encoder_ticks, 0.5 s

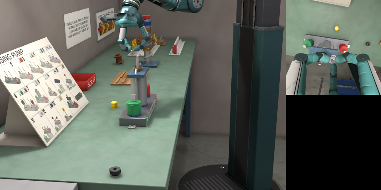R joints -17 25 89 15 -77 160, 540 174 219, -1 1 -100, -77 -63 0, 16, tips 0 -18 136, 13 7 137, -14 8 136. Torso joints 837. Base. Camera 964 1491 477, -32 -90 -29, -94 34 -3
1851,2327,3064,2217,1173,3865,16,0,-18,136,13,7,137,-14,8,136,837,0,0,2048

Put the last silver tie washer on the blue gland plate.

1763,2421,2839,2241,1297,3795,1,0,-14,134,9,3,134,-10,4,133,837,0,0,2048
